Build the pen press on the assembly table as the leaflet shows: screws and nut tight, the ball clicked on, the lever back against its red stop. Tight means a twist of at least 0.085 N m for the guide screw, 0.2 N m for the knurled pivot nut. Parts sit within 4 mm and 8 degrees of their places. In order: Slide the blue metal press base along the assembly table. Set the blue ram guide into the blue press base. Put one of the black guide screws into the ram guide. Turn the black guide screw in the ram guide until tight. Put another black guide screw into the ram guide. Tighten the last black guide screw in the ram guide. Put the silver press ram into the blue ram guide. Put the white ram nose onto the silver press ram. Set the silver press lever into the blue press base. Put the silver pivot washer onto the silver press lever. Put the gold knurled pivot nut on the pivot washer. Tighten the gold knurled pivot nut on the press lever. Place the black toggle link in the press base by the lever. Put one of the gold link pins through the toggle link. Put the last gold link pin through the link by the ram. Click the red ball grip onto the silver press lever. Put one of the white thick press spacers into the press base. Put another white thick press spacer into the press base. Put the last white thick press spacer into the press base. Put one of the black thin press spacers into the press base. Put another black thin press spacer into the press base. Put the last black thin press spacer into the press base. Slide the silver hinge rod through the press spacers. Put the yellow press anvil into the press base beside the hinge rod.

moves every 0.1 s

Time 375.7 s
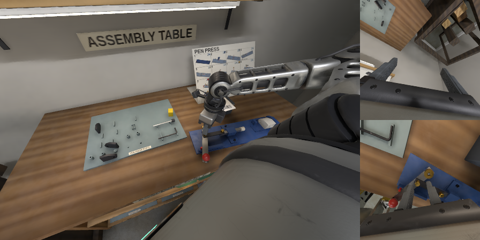C548 R522602329499600500556501583033e592529320 L374475248460588525435492425110e402475180 E461548

R449500488499486501500
R448500488500486500500
R448500487500486500500e439487532
R448499488500486501500
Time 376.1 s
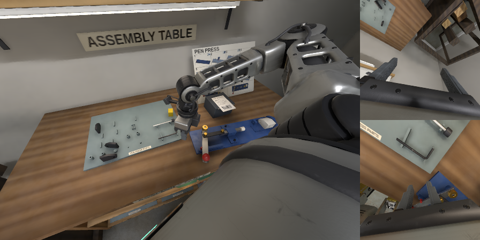C548 R499602324500600499537501593033e566524337 L374475248460588525435492425110e402475180 E461548

R448499488500486501500
R448500487500486501500
R448500488500486501500
R448500488500486500500e442497500
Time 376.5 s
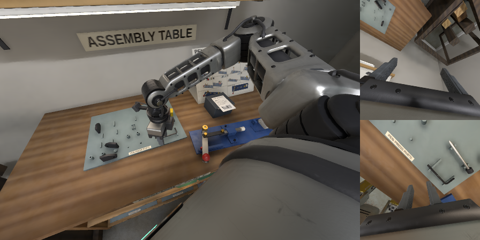C548 R476602319500600499517501599033e540523343 L374475248460588525435492425110e402475180 E461548

R448500487500486500500
R448499487500486501500
R449499488500486501500
R449500488500486501500
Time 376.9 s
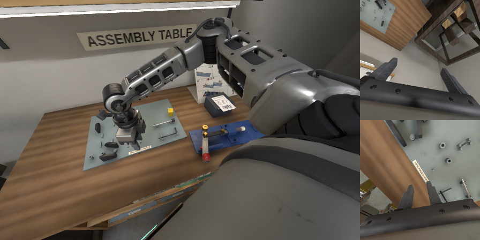C548 R453602313500600499495501600033e516523340 L374475248460588525435492425110e402475180 E461548

R449500488500486501500
R450500488501487501500
R452500488501487501500
R459503490500489500500
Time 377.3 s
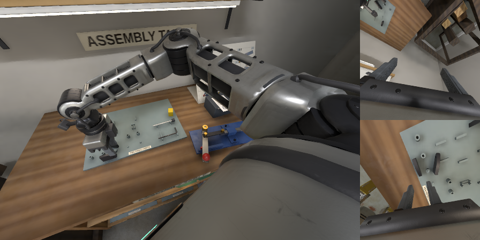C548 R431602308500600499475501597033e496527331 L374475248460588525435492425110e402475180 E461548

R469504493500492500500
R483503497500495501500
hold
hold
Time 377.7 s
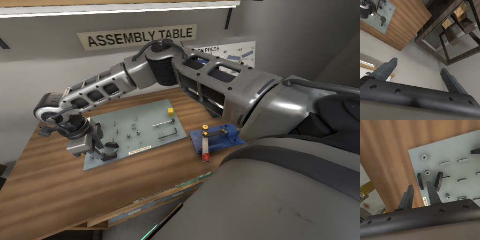C548 R422603306500600499466501594033e489529325 L374475248460588525435492425110e402475180 E461548

hold
hold
hold
R500498505500504500500
R501496510501509500500
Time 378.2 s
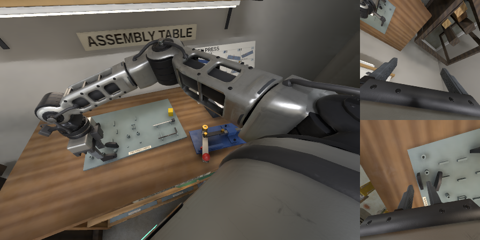C548 R422603307500600499469501595033e490529326 L374475248460588525435492425110e402475180 E461548

R501497515501513500500
R502499518500515500500
R502500520500517500500
R501501519501517499500
